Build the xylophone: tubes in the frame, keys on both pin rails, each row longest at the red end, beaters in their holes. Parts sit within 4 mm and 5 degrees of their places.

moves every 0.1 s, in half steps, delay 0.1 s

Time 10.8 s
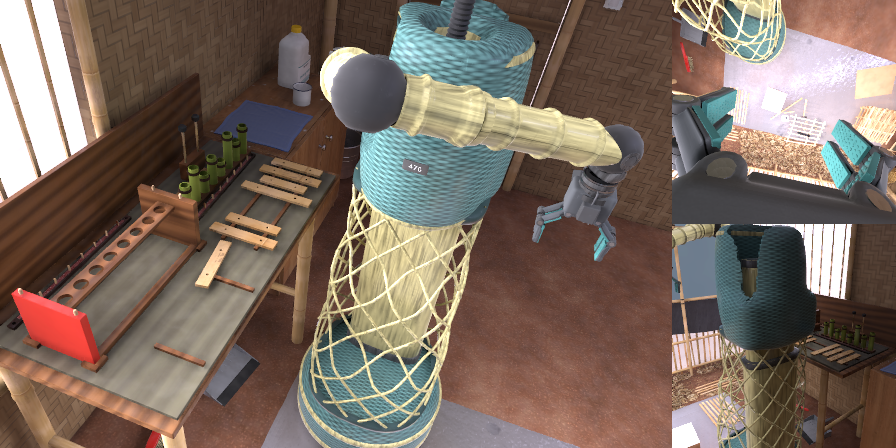C539 R632663442499600500592501462112e513582421

B559499480
B556499480
B551499484
B546499485
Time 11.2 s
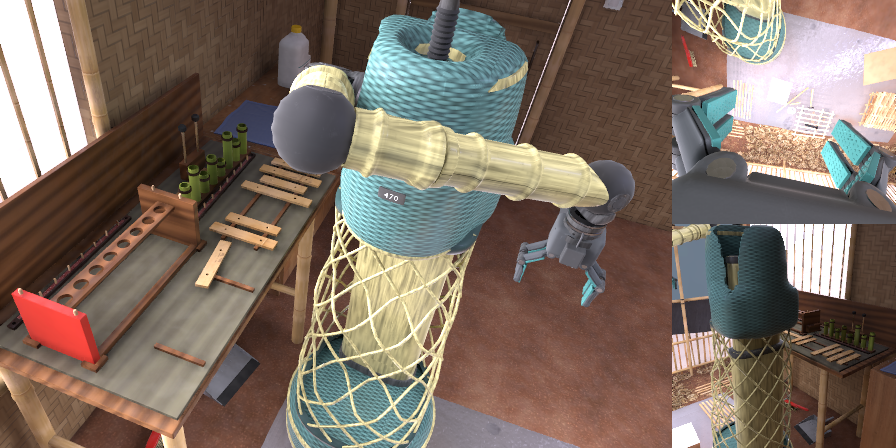C539 R616663416500600501590500457112e502581407

B540499487
B534499489
B528499492
B523500494
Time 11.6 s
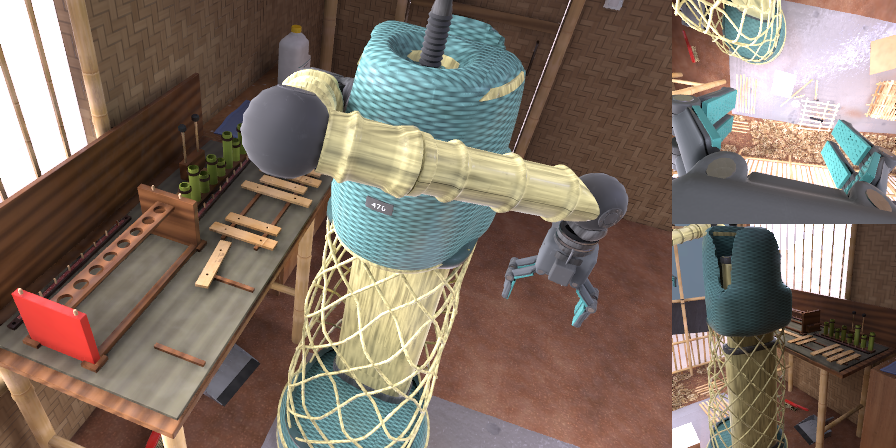C539 R606662404499600500588500453112e491580394

B517500496
B509500497
B503500497
B500500494
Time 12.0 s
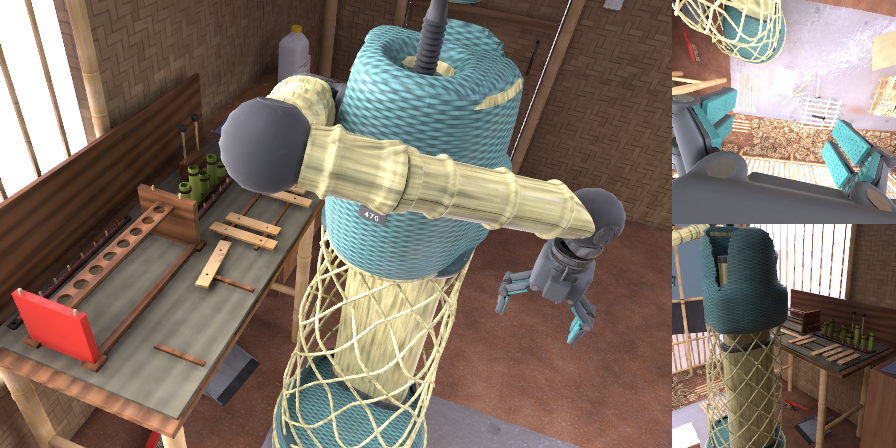C539 R602662398500600500588501452112e485581388

B500500487
B500500479
B500500471
B500500464
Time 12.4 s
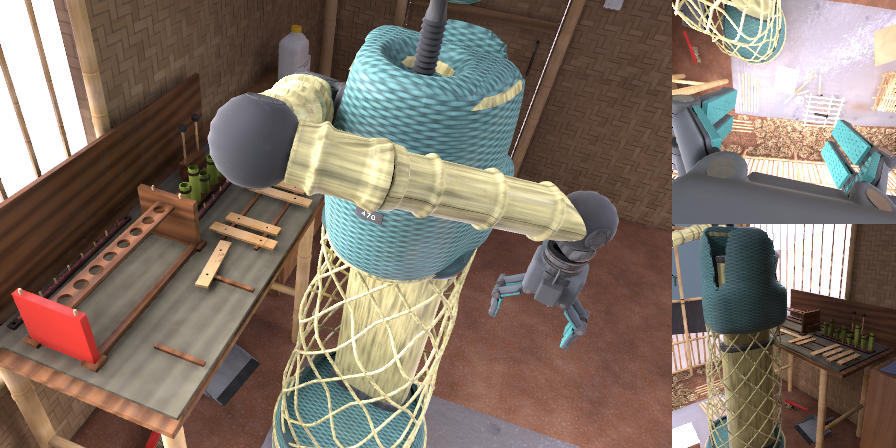C539 R598663395499600500586501449112e482581390

R497502500 B500500458
B499500451
B499500445
B500500439
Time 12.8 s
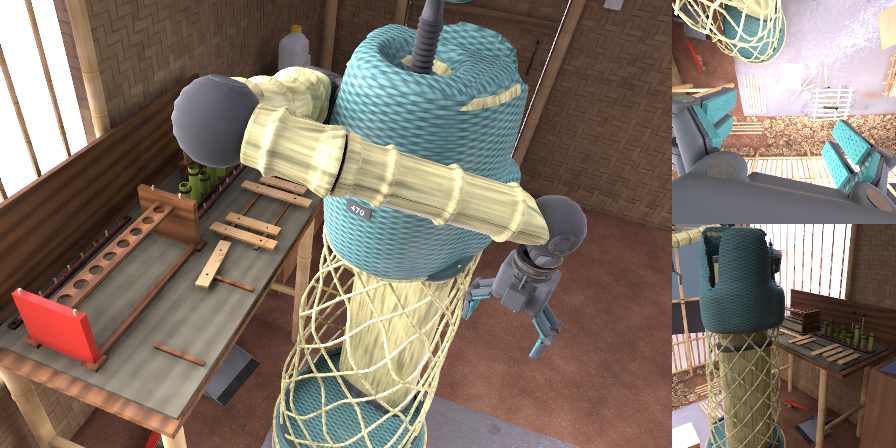C539 R583663390500600501578501438112e469581400

B500500434
R498502499 B500500429
B500500426
B500500422
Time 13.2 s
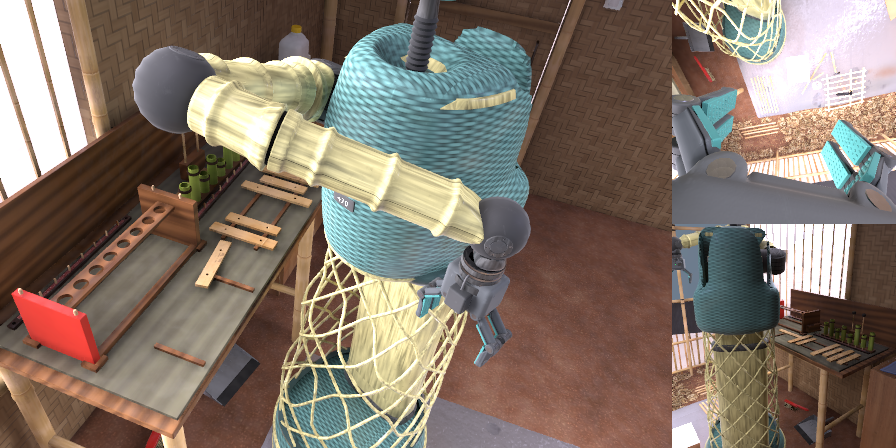C539 R561663387500600501564501423112e451581419

B500500420
B500500417
B500500415
R499502502 B500500416
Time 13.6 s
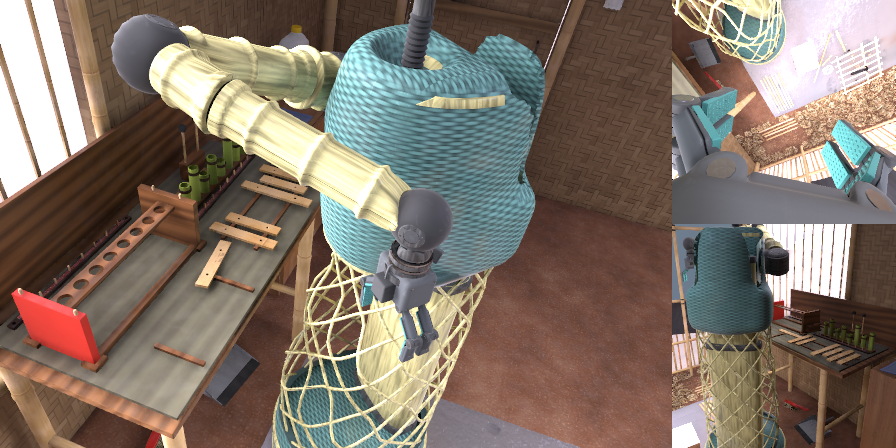C539 R534663389500600501543501410112e436581447

B500500416
B500500416
B500500418
B500500420
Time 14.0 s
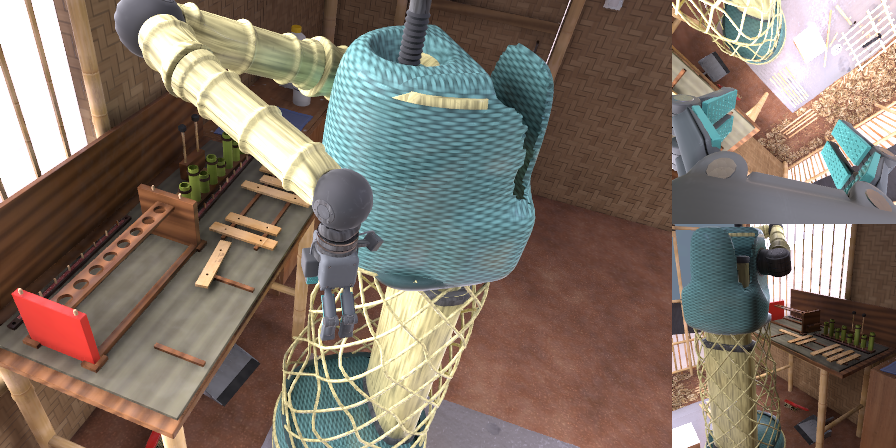C539 R507663399500600501520501402112e426581479

B500500424
B500500427
R501502498 B500500431
B500500437
